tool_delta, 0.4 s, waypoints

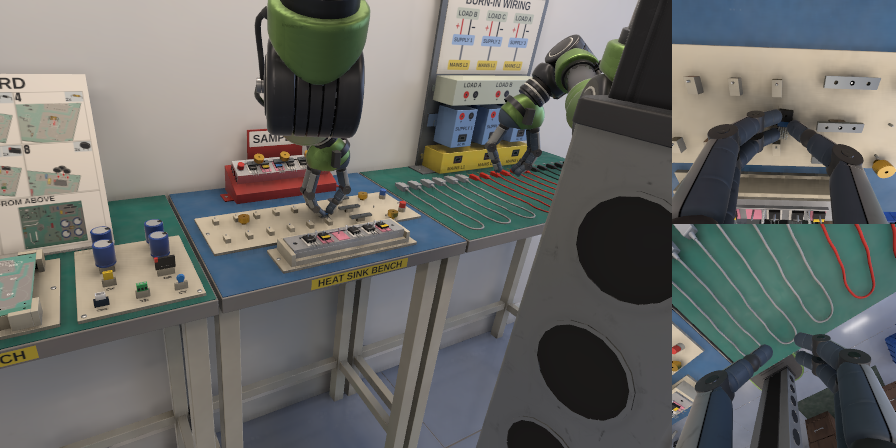R 400 280 925, 0 100 0, 100 0 -2, 24, tips 0 -21 146, 12 20 147, -12 20 147. L 4 373 846, 0 100 0, 90 1 43, 6, tips 0 12 145, 12 -11 146, -12 -11 146. Base. Camera 392, 3 43 90, 100 -7 0

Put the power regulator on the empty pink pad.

R500500500500500500501t500499500i500500500m500500500 L500500500500500500494t500494500i500507500m500507500 B500500500
